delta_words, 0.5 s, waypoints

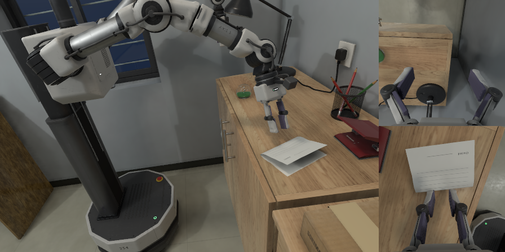R 213 373 552, 16 91 -39, -93 0 -37, 27. L 129 246 1197, 0 100 0, -4 0 100, 96. Camera 1302, -8 51 85, 99 16 0

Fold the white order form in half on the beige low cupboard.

R right 5 down 44 near 26 ccw 3 open 49 L right 0 tipaway 0
